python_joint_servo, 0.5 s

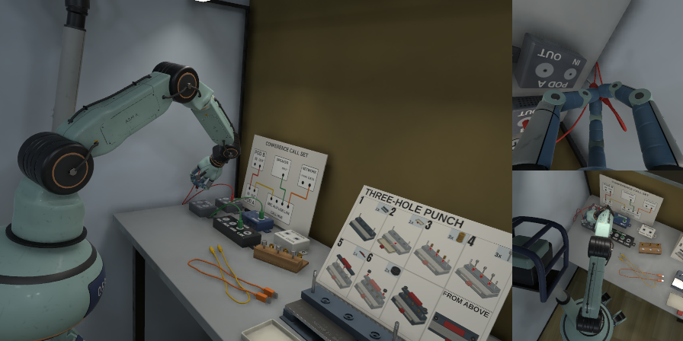R joints -44 48 79 50 51 -108, 310 564 120, -38 58 -72, -31 66 69, 1, tips 0 -6 141, 10 3 143, -10 2 143. Torso joints 257. Base. Camera 242 -911 539, 19 95 -23, 98 -18 7
arm.servo_j([-0.769, 0.836, 1.372, 0.879, 0.890, -1.893])
arm.gripper.move(0.001)
arm.move_thumb(0.000, -0.006, 0.141)
arm.move_index(0.010, 0.003, 0.143)
arm.move_middle(-0.010, 0.002, 0.143)
torso.move(0.257)
base.move(0.000, 0.000, 0.000)

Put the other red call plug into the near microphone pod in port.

arm.servo_j([-0.755, 0.915, 1.342, 0.989, 0.837, -2.092])
arm.gripper.move(0.000)
arm.move_thumb(0.000, 0.000, 0.138)
arm.move_index(-0.008, -0.002, 0.133)
arm.move_middle(0.008, -0.002, 0.133)
